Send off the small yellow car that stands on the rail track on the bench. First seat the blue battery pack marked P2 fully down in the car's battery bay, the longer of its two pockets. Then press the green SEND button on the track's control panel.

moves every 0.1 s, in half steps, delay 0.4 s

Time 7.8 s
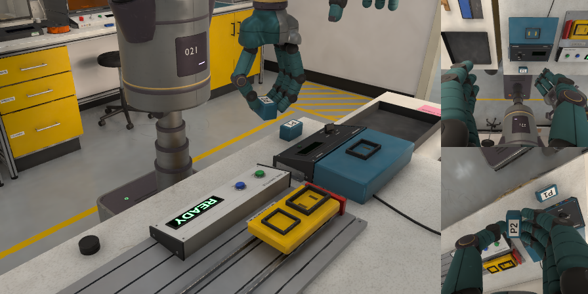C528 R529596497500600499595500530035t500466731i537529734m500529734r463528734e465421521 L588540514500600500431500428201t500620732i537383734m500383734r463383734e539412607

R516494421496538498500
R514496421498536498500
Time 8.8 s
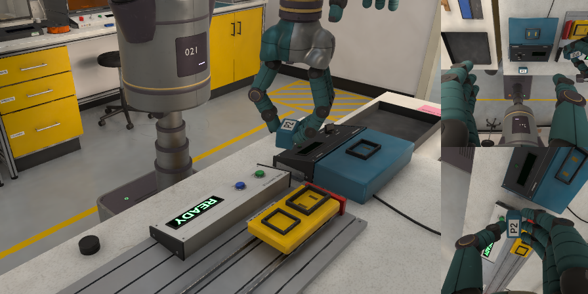C528 R538595452499600502593501462035t500466731i537529734m500529734r463528734e471439509 L588540514500600500431500428201t500620732i537383734m500383734r463383734e539412608

R515514427496520498500
R510522449494512498500
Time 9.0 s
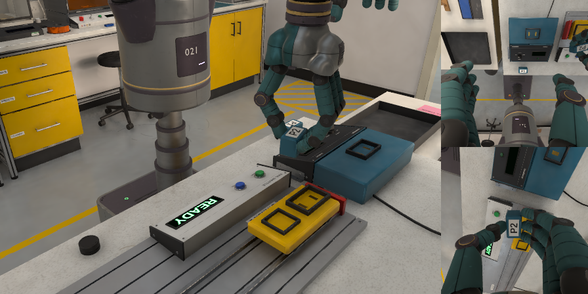C528 R540595443499600502587501450035t500466731i537529734m500529734r463528734e473445506 L587540514501600500431500428201t500620732i537383734m500383734r463383734e539412608

R506524469494508498500
R503522488
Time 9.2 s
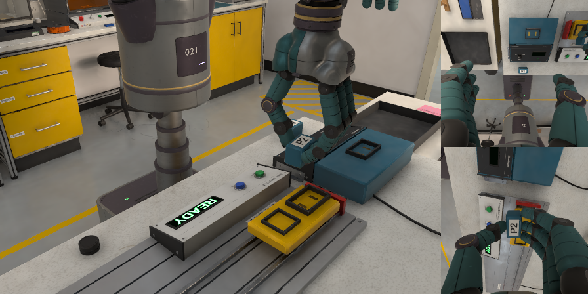C528 R542595432499600502580502440035t500466731i537529734m500529734r463528734e476454503 L587540514501600500431500428201t500620732i537383734m500383734r463383734e539411608

R502514496
R500510502
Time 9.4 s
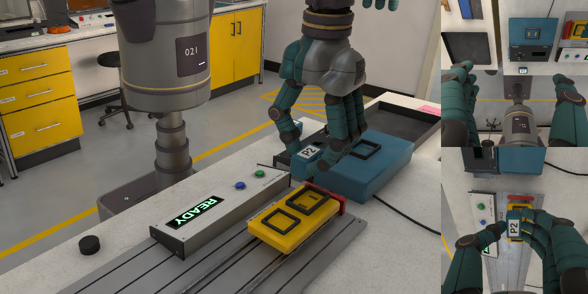C528 R544597424499600503575502434035t500466731i537529734m500529734r463528734e478464500 L587540514501600500431500428201t500620732i537383734m500383734r463383734e539411608

R500510504
R498510504
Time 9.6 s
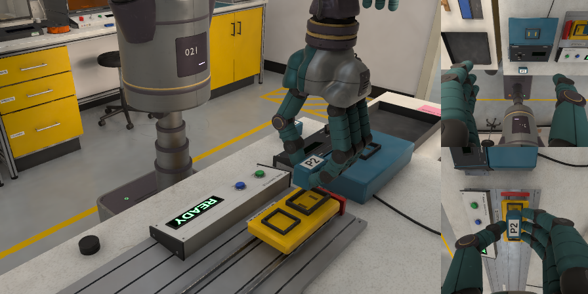C528 R545600420499600502573502431035t500466731i537529734m500529734r463528734e479470499 L587540514500600500431500428201t500620732i537383734m500383734r463383734e539411608

R498506504
R498500504
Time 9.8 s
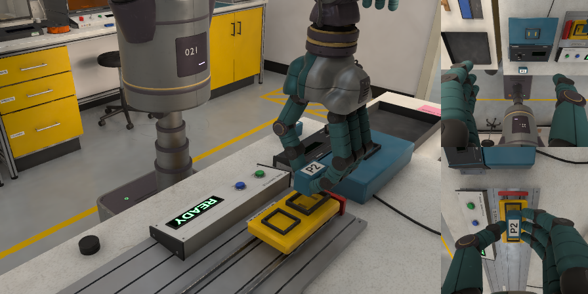C528 R545602419499600501572501431035t500466731i537529734m500529734r463528734e480472498 L587540514500600500431500428201t500620732i537383734m500383734r463383734e539411608

R500496504
hold
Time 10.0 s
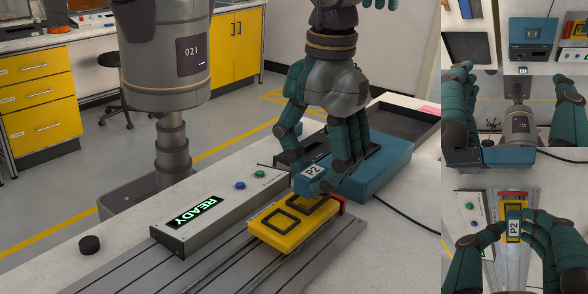C528 R545604419500600501572501431035t500466731i537529734m500529734r463528734e480472498 L587540514500600500431500428201t500620732i537383734m500383734r463383734e539412608

hold
hold
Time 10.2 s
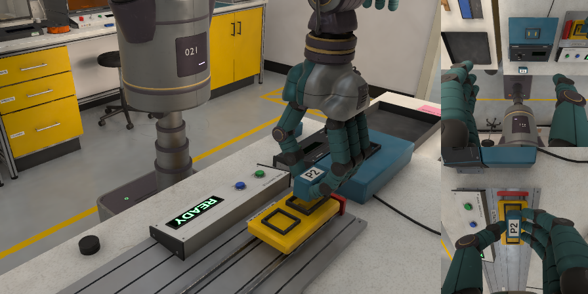C528 R545605419500600500572500431035t500466731i537529734m500529734r463528734e480473498 L587540514500600500431500428201t500620732i537383734m500383734r463383734e539412608

hold
hold
R500492506
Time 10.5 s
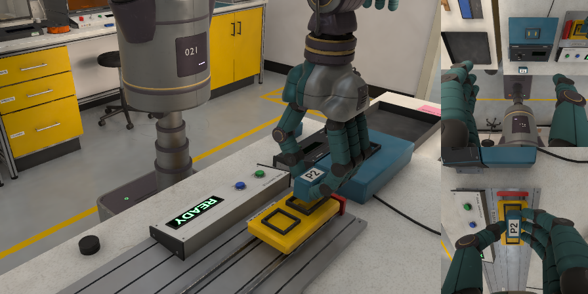C528 R545606419500600500572500431035t500466731i537529734m500529734r463528734e480473498 L587540514500600500431500428201t500620732i537383734m500383734r463383734e539412608

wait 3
R498496504
R498498506
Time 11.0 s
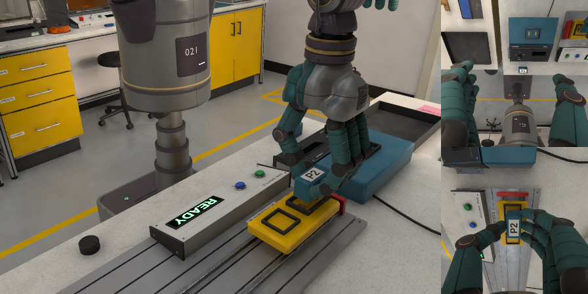C528 R545606419500600500572500431035t500466731i537529734m500529734r463528734e480473498 L587540514500600500431500428201t500620732i537383734m500383734r463383734e539412608

R497502510500500498500
R497502512
R497502510
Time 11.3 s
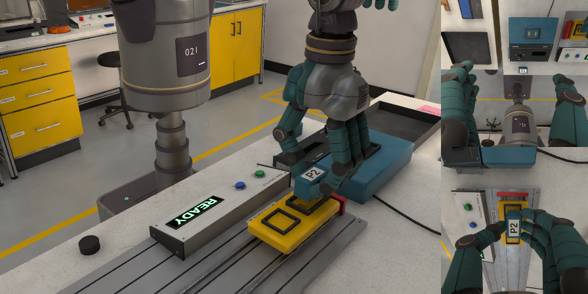C528 R546605419500600500572500431035t500466731i537529734m500529734r463528734e480473498 L587540514500600500431500428201t500620732i537383734m500383734r463383734e539412608

R500504506
R500506506498498500500
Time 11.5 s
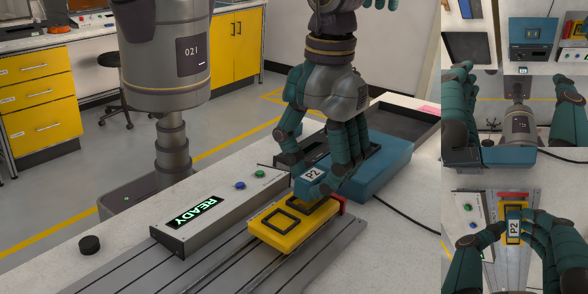C528 R545606419500600500572500431035t500466731i537529734m500529734r463528734e480473498 L587540514500600500431500428201t500620732i537383734m500383734r463383734e539412608

R498506504
R498504504
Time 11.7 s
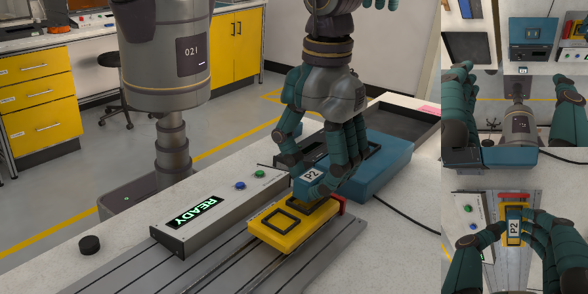C528 R545607420501600500572500431035t500466731i537529734m500529734r463528734e479471498 L587540514500600500431500428201t500620732i537383734m500383734r463383734e539412608

R498504504
R500506504
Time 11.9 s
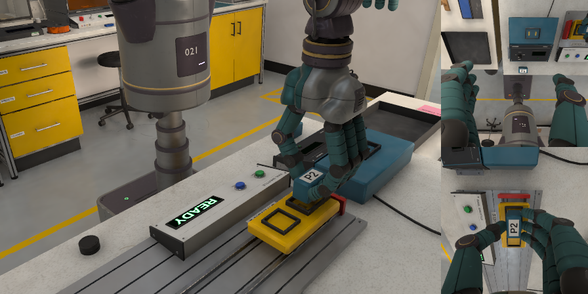C528 R545608420501600500573500431035t500466731i537529734m500529734r463528734e479472498 L587540514500600500431500428201t500620732i537383734m500383734r463383734e539412608

R500506502
R498506502
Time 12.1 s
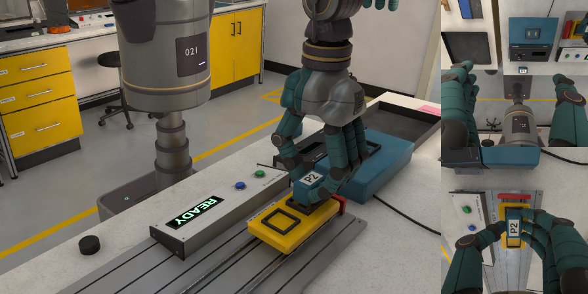C528 R545609421501600499573499432035t500466731i537529734m500529734r463528734e480472498 L587540514500600500431500428201t500620732i537383734m500383734r463383734e539412608

R498506504
R498506506
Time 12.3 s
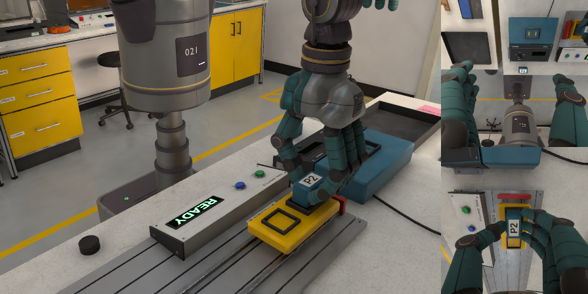C528 R545610421501600499573499432035t500466731i537529734m500529734r463528734e480472498 L587540514500600500431500428201t500620732i537383734m500383734r463383734e539412608

R498494504
hold
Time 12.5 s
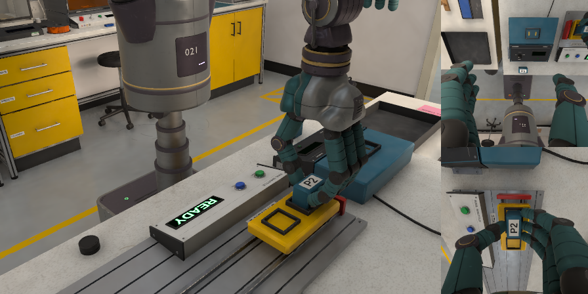C528 R545612420501600499573499432035t500466731i537529734m500529734r463528734e480473498 L587540514500600500431500428201t500620732i537383734m500383734r463383734e539412608

hold
hold
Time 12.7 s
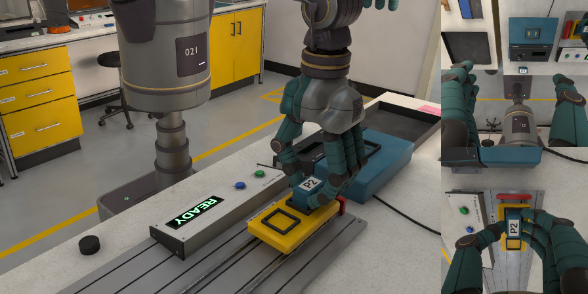C528 R545612420501600499573499432035t500466731i537529734m500529734r463528734e480474498 L587540514500600500431500428201t500620732i537383734m500383734r463383734e539412608

hold
hold
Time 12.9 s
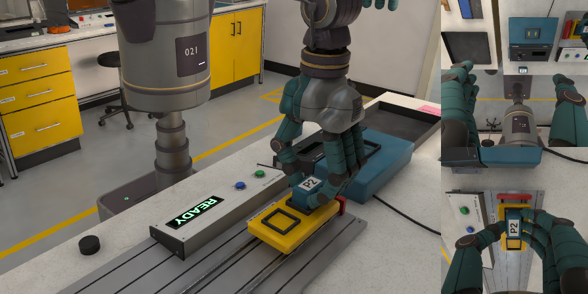C528 R545612420501600499573499432035t500466731i537529734m500529734r463528734e480474498 L587540514500600500431500428201t500620732i537383734m500383734r463383734e539412608

R500496504t500513496i500493498m500493498r500493498
Rt500506498i500497499m500497499r500497499
Rt500499500i500501500m500501500r500501500
Rt500499500
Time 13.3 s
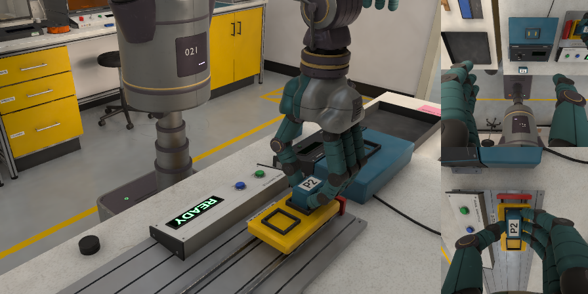C528 R545612420501600499573499432035t500466731i537529734m500529734r463528734e480474498 L587540514500600500431500428201t500620732i537383734m500383734r463383734e539412608

Rt500498500i500502500m500502500r500502500
Rt500498500i500502500m500502500r500502500
Rt500496500i500504500m500504500r500504500
Rt500492500i500510500m500509500r500510500
Rt500494500
Rt500497500m500506500
R500494504
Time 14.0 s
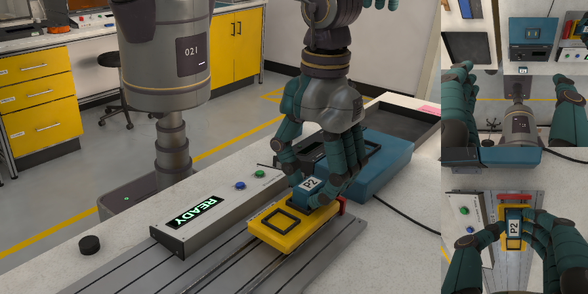C528 R545612421501600499573499432040t500463731i537531735m500531735r463531735e480474498 L587540514500600500431500428201t500620732i537383734m500383734r463383734e539412608

R500482504
R498462504
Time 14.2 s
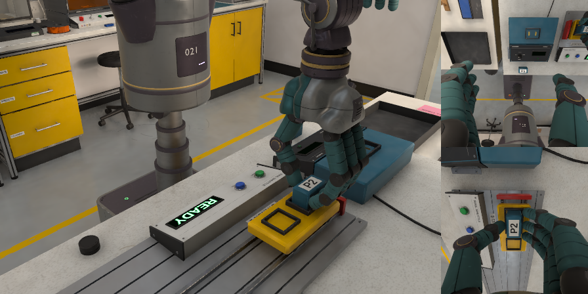C528 R545612421501600499573499432047t500460731i537535735m500535735r463535735e480474498 L587540514500600500431500428201t500620732i537383734m500383734r463383734e539412608

R493438511500500498500
R486420521
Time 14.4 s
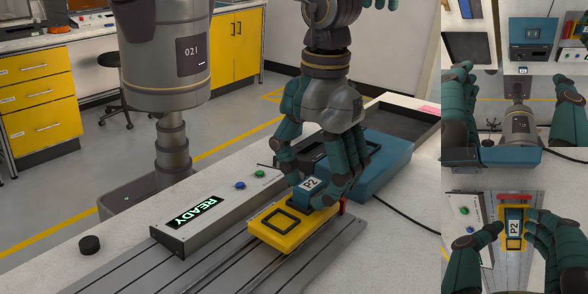C528 R545612421501600499573499432055t500457731i537540735m500540735r463540735e480474498 L587540514500600500431500428201t500620732i537383734m500383734r463383734e539412608

R477434536496500494500
R470464548491502493500
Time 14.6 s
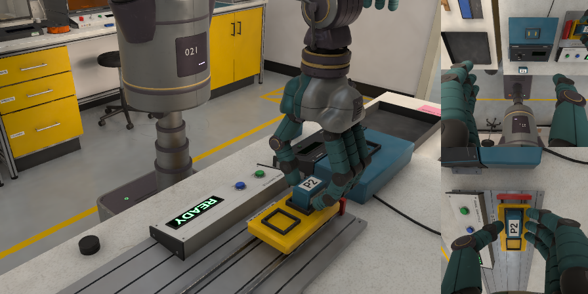C528 R545612421501600499573499432056t500457731i537541735m500541735r463541735e480473498 L587540514500600500431500428201t500620732i537383734m500383734r463383734e539412608

R462490557491502491500
R462494561489500489500
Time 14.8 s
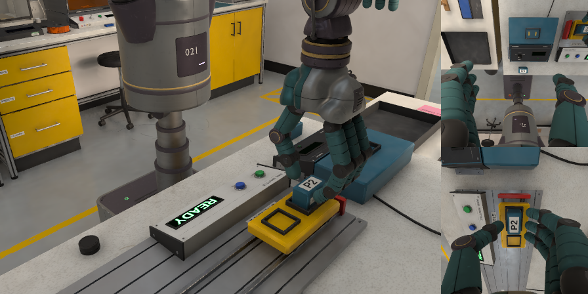C528 R545606421501600499573498432056t500457731i537541735m500541735r463541735e478468499 L588540514500600500431500428201t500620732i537383734m500383734r463383734e539412608

R457494563487500485500
R455498568487500483500
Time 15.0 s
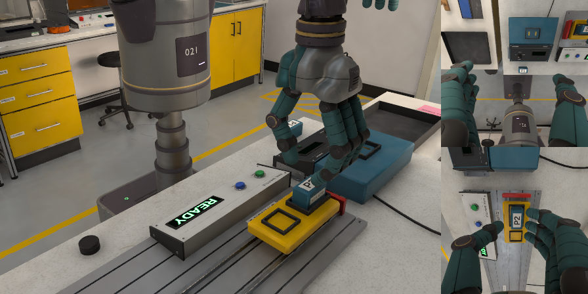C528 R543599424504600497573495432056t500457731i537541735m500541735r463541735e475457501 L587540514500600500431500428201t500620732i537383734m500383734r463383734e539412608

R453514572485500483500
R457534567487502485500
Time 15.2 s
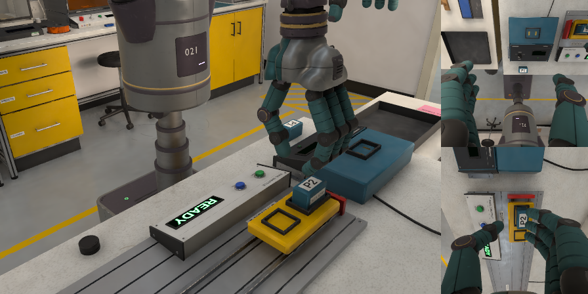C528 R539598430508599493572490431056t500457731i537541735m500541735r463541735e471446504 L587540514500600500431500428201t500620732i537383734m500383734r463383734e539412607

R476546548491502491500
R490548521498500498500
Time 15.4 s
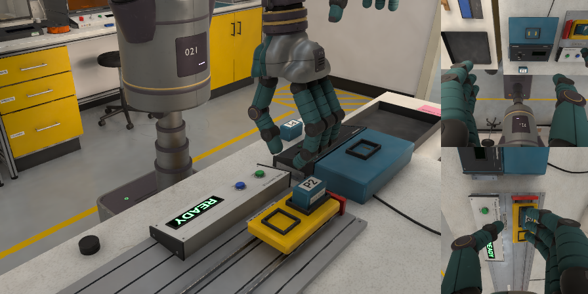C528 R535598435513598487571481432056t500457731i537541735m500541735r463541735e466437507 L588540514500600500431500428201t500620732i537383734m500383734r463383734e539412607

R502536506
R502522500502500502500
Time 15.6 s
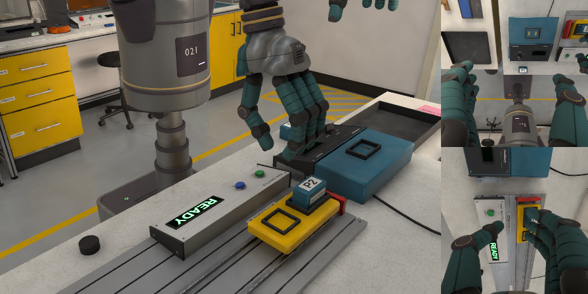C528 R530599442521596480569472434056t500457731i537541735m500541735r463541735e463429511 L587540514500600500431500428201t500620732i537383734m500383734r463383734e539412607

hold
R498498502
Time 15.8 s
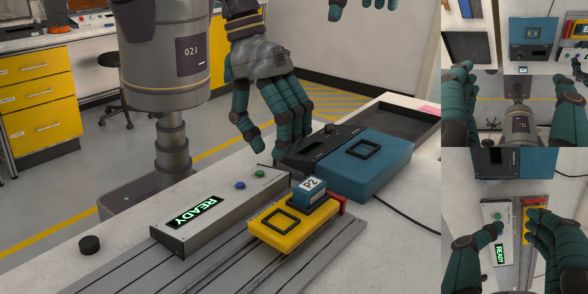C528 R527604448525594475567465435056t500457731i537541735m500541735r463541735e463428512 L587540514500600500431500428201t500620732i537383734m500383734r463383734e539412607

hold
hold
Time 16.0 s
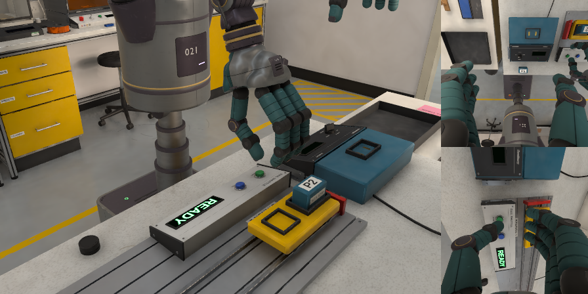C528 R527609448525594476567465435056t500457731i537541735m500541735r463541735e465431511 L588540514500600500431500428201t500620732i537383734m500383734r463383734e539412607

hold
hold
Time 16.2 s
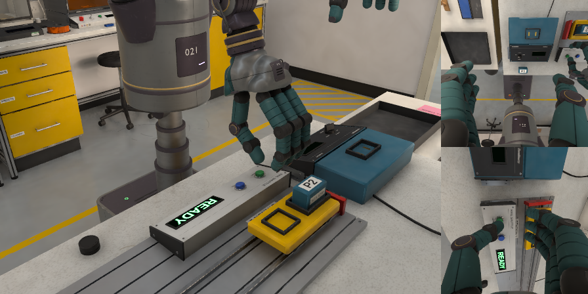C528 R527610448525594476567466435056t500457731i537541735m500541735r463541735e466432510 L587540514500600500431500428201t500620732i537383734m500383734r463383734e539412607

hold
R500496502
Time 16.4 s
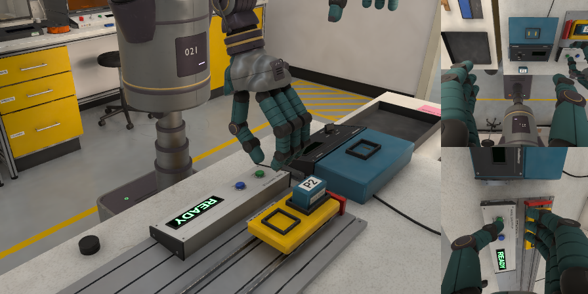C528 R527610448525594476567466435056t500457731i537541735m500541735r463541735e466433510 L587540514500600500431500428201t500620732i537383734m500383734r463383734e539412608

hold
hold
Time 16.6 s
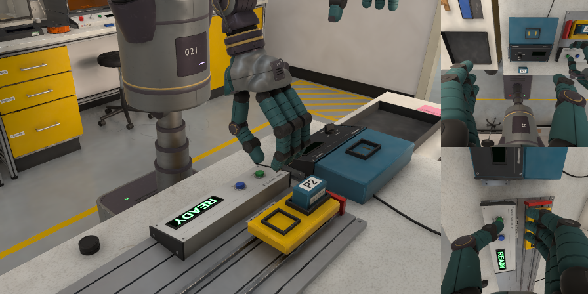C528 R527610448525594476567466435056t500457731i537541735m500541735r463541735e466433510 L587540514500600500431500428201t500620732i537383734m500383734r463383734e539412608

hold
R498498502
R500502502
R500506502
R500508502
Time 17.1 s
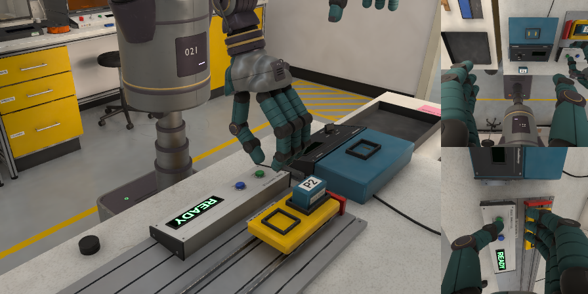C528 R528610447525594476567466435056t500457731i537541735m500541735r463541735e466433510 L587540514500600500431500428201t500620732i537383734m500383734r463383734e539412607

R500506500
R502506502
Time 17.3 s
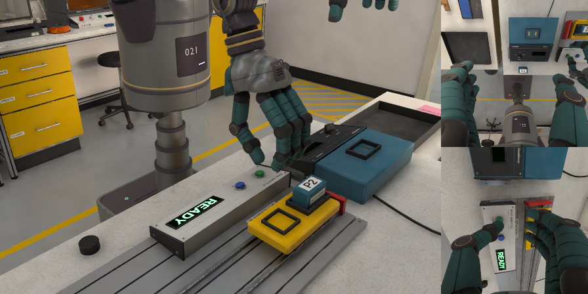C528 R527611447525594476567466435056t500457731i537541735m500541735r463541735e466433510 L587540514500600500431500428201t500620732i537383734m500383734r463383734e539412607

R502506502
R500508502
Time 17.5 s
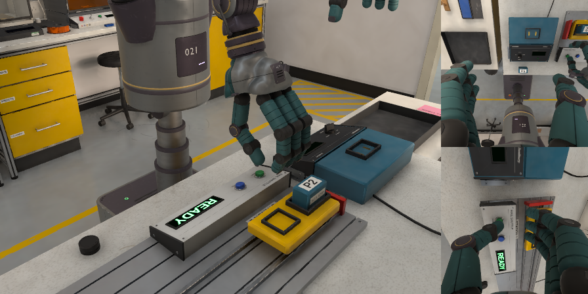C528 R527612447525594476567466434056t500457731i537541735m500541735r463541735e466434510 L587540514500600500431500428201t500620732i537383734m500383734r463383734e539412607

R500506500
R502506500
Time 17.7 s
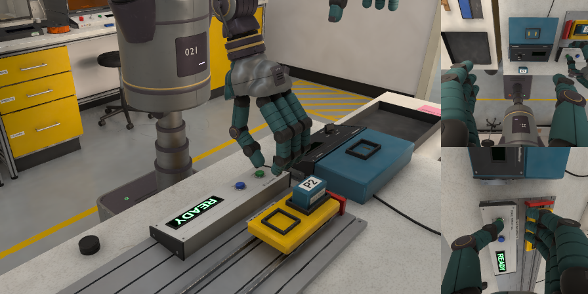C528 R528613447525594476567466434056t500457731i537541735m500541735r463541735e467435509 L587540514500600500431500428201t500620732i537383734m500383734r463383734e539412607

R502504500
R502506502
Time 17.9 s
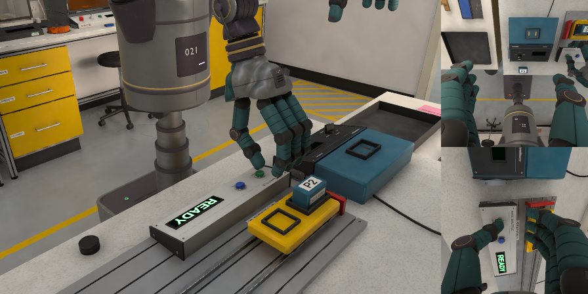C528 R528614447525594476567466434056t500457731i537541735m500541735r463541735e467435509 L587540514500600500431500428201t500620732i537383734m500383734r463383734e539412608

R500506502t500500501
Rt500499501
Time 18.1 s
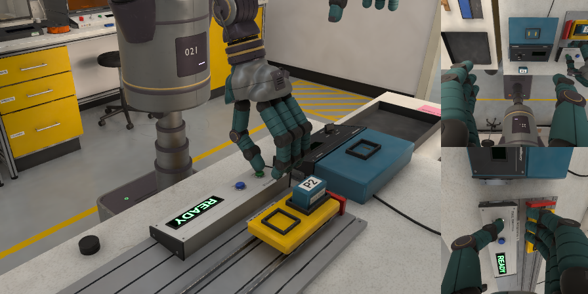C528 R528615447525594476567466434056t500457731i537541735m500541735r463541735e467436508 L587540514500600500431500428201t500620732i537383734m500383734r463383734e539412608

R500496502
Rt500498501
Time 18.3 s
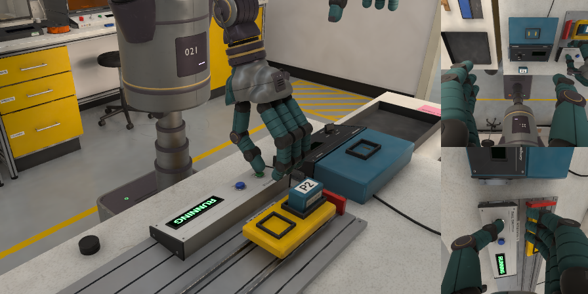C528 R528616447524594476567466434056t500457731i537541735m500541735r463541735e468437508 L587540514500600500431500428201t500620732i537383734m500383734r463383734e539412608

Rt500498501
hold
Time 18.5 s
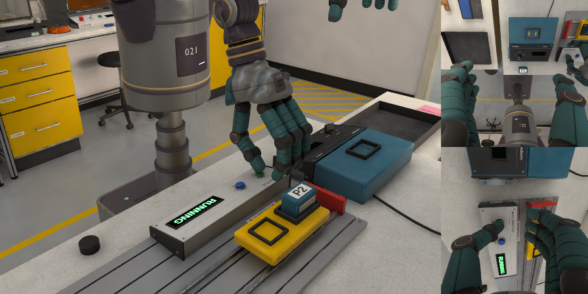C528 R528616447524594477568466434055t500458731i537541735m500541735r463541735e468437508 L587540514500600500431500428201t500620732i537383734m500383734r463383734e539412607

hold
hold
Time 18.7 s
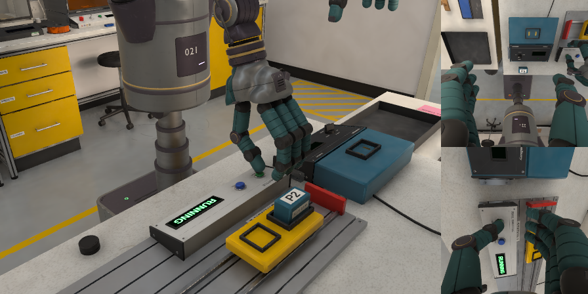C528 R528616447524594477568466434056t500457732i537541735m500541735r463541735e468437508 L587540514500600500431500428201t500620732i537383734m500383734r463383734e539412607

hold
hold
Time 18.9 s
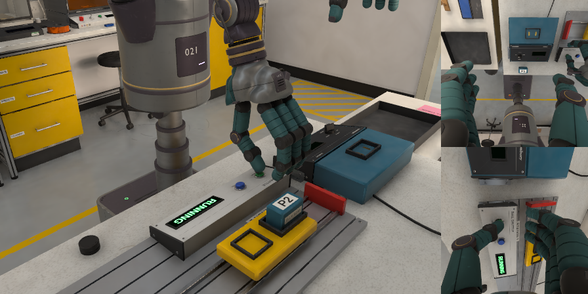C528 R528616447524594477567466434056t500457732i537541735m500541735r463541735e468437508 L588540514500600500431500428201t500620732i537383734m500383734r463383734e539412607

hold
R496482506
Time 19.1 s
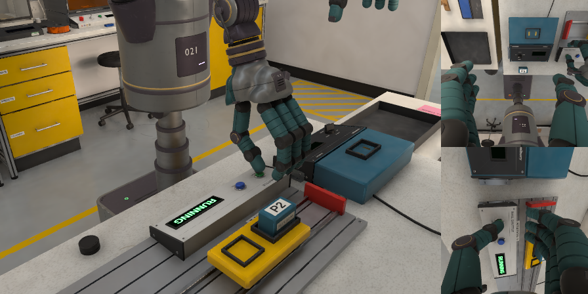C528 R528616447524594476567466434056t500457732i537541735m500541735r463541735e468437508 L587540514500600500431500428201t500620732i537383734m500383734r463383734e539412607

R493462509t500496500i500502500m500502500r500502500
R487436515t500489500i500508500m500508500r500508500
